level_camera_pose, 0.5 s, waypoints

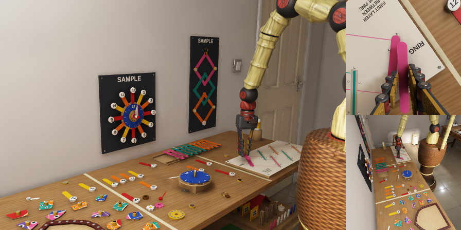R 347 469 1355, -1 100 1, -99 -1 -15, 18. Base. Camera 527, 0 21 98, 100 -1 0
R587617589499600501401499485018 B500500500

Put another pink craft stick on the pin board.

R616619586500600501400500503016
